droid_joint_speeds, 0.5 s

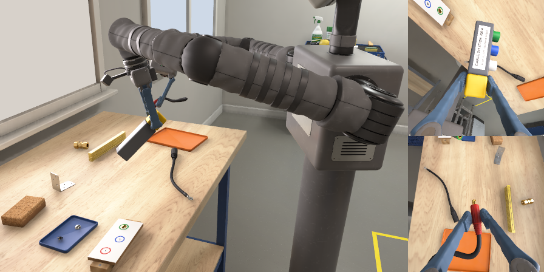R joints 87 73 -79 98 -96 86 -79, 551 -360 202, 26 46 -85, 95 -26 15, 20. L joints 108 -1 -101 59 -100 124 32, 525 -54 242, -26 3 -96, 26 -96 -10, 43. Camera 429 963 619, -5 -92 -39, -100 4 2

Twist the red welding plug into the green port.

[0.16, 0.09, 0.13, 0.58, -0.18, 0.13, 0.68, 1.00, 0.14, -0.15, -0.12, -0.24, 0.16, 0.41, -0.97, 0.73]
